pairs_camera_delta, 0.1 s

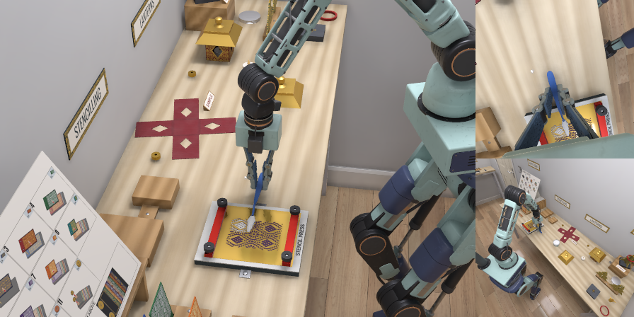R 52 51 1704, 3 74 67, 98 11 -17, 14. Base. Camera 1157, -3 -78 -63

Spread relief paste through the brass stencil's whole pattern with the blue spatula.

position x=+8 y=+2 z=-1 rotation rx=+1.0 ry=-1.1 rz=-1.0 grip=-8 | base forward=+0 left=+0 turn_left=+0.0
